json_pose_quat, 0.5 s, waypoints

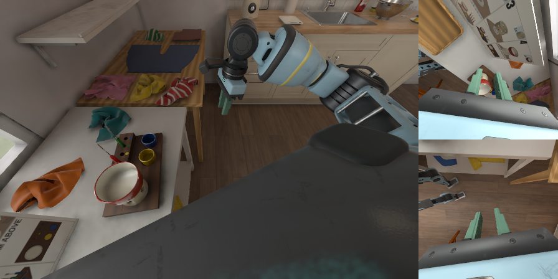R 487 -242 203, 2 14 -99, 98 -18 0, 28. L 286 405 329, 21 -9 -97, 94 28 17, 28. Base. Head -26 54. Camera 166 -31 541, 52 -25 -81, -43 -90 0
{"right": {"position": [0.487, -0.242, 0.203], "rotation": [0.048, -0.765, -0.640, -0.056], "gripper": 0.028}, "left": {"position": [0.286, 0.405, 0.329], "rotation": [0.111, 0.600, 0.792, 0.025], "gripper": 0.028}, "base": [0.000, 0.000, 0.000], "head": [-0.449, 0.949]}

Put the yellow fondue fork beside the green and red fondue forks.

{"right": {"position": [0.487, -0.242, 0.205], "rotation": [0.049, -0.765, -0.640, -0.058]}, "left": {"position": [0.267, 0.503, 0.329], "rotation": [0.125, 0.473, 0.872, 0.000]}, "head": [-0.448, 0.948]}
